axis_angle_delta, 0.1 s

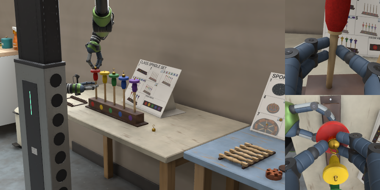R 415 241 264, 3 0 -100, 100 -4 3, 11, tips 0 -15 145, 12 14 147, -12 13 146. L 412 243 145, 98 -22 0, -22 -98 0, 7, tips 0 13 145, 12 -11 146, -12 -11 147. Base. Camera -1139 -1610 740, 70 66 -26, 68 -73 0

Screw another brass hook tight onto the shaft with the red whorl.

right position: 0.1 0.0 0.0; rotation: 0.00 0.00 -1.00 31.3; gripper: 0.0; thumb: 0.0 1.1 -0.4; index: 0.0 -0.8 -0.3; middle: 0.0 -0.8 -0.3
left position: 0.0 -0.2 0.0; rotation: 0.00 0.01 1.00 7.4; gripper: 0.0; thumb: 0.0 -1.1 -0.4; index: 0.0 0.9 -0.4; middle: 0.0 1.1 -0.5
base: 0.0 0.0 0.0
